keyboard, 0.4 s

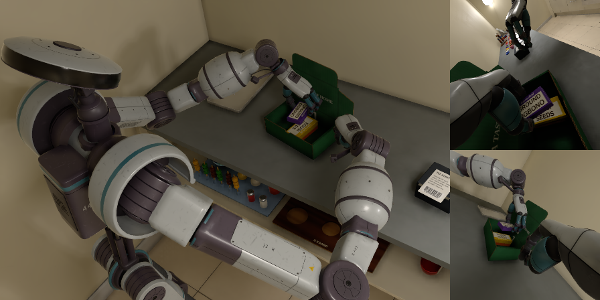R 207 1196 1169, -5 91 40, -10 -41 91, 0, tips 15 59 148, 31 58 151, 2 66 156. L 98 1229 1393, 11 99 12, -82 2 57, 51, tips 22 -22 153, 30 -93 154, 6 -93 154. Base. Camera 2215, -11 71 70, 99 15 0

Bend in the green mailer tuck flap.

R> a15 r68 w42 k6 e17 j1 z35 thumb -1 -36 8 index 0 26 5 middle 0 23 3 L> d4 f50 w6 x15
